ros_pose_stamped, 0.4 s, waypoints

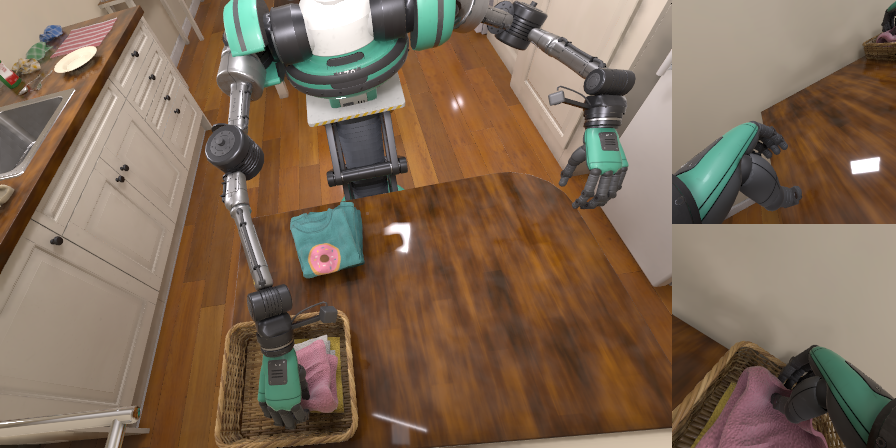R 780 -188 868, 21 -1 -98, 98 -4 21, 13, tips 18 33 124, 21 62 125, 4 59 124, -12 60 121, -27 63 109. L 428 436 900, 15 -25 -96, -99 3 -17, 57, tips 15 -11 124, 21 -82 125, 4 -83 126, -13 -83 121, -28 -85 109. Base. Camera 853 16 1556, -56 -13 -82, 7 98 -20
right_pose: {position: {x: 0.7804, y: -0.1876, z: 0.8676}, orientation: {x: 0.717, y: 0.689, z: 0.075, w: 0.077}}
right_gripper: {position: 0.0127}
right_thumb: {thumb_x: 0.0180, thumb_y: 0.0328, thumb_z: 0.1240}
right_index: {index_x: 0.0205, index_y: 0.0617, index_z: 0.1251}
right_middle: {middle_x: 0.0042, middle_y: 0.0593, middle_z: 0.1243}
right_ring: {ring_x: -0.0123, ring_y: 0.0604, ring_z: 0.1214}
right_little: {little_x: -0.0275, little_y: 0.0626, little_z: 0.1093}
left_pose: {position: {x: 0.4276, y: 0.4364, z: 0.9004}, orientation: {x: 0.680, y: -0.718, z: 0.145, w: 0.031}}
left_gripper: {position: 0.0571}
left_thumb: {thumb_x: 0.0146, thumb_y: -0.0106, thumb_z: 0.1245}
left_index: {index_x: 0.0209, index_y: -0.0823, index_z: 0.1254}
left_middle: {middle_x: 0.0036, middle_y: -0.0830, middle_z: 0.1255}
left_ring: {ring_x: -0.0127, ring_y: -0.0832, ring_z: 0.1215}
left_little: {little_x: -0.0275, little_y: -0.0850, little_z: 0.1091}
base: {forward: 0.0000, left: 0.0000, turn_left: 0.000}

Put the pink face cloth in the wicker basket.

right_pose: {position: {x: 0.7792, y: -0.1870, z: 0.8686}, orientation: {x: 0.717, y: 0.689, z: 0.075, w: 0.077}}
right_gripper: {position: 0.0218}
right_thumb: {thumb_x: 0.0154, thumb_y: 0.0285, thumb_z: 0.1237}
right_index: {index_x: 0.0205, index_y: 0.0643, index_z: 0.1251}
right_middle: {middle_x: 0.0041, middle_y: 0.0653, middle_z: 0.1255}
right_ring: {ring_x: -0.0123, ring_y: 0.0661, ring_z: 0.1214}
right_little: {little_x: -0.0275, little_y: 0.0684, little_z: 0.1093}
left_pose: {position: {x: 0.4276, y: 0.4365, z: 0.9004}, orientation: {x: 0.680, y: -0.718, z: 0.145, w: 0.030}}
left_gripper: {position: 0.0573}
left_thumb: {thumb_x: 0.0146, thumb_y: -0.0109, thumb_z: 0.1245}
left_index: {index_x: 0.0209, index_y: -0.0822, index_z: 0.1254}
left_middle: {middle_x: 0.0036, middle_y: -0.0826, middle_z: 0.1256}
left_ring: {ring_x: -0.0127, ring_y: -0.0831, ring_z: 0.1215}
left_little: {little_x: -0.0274, little_y: -0.0848, little_z: 0.1091}
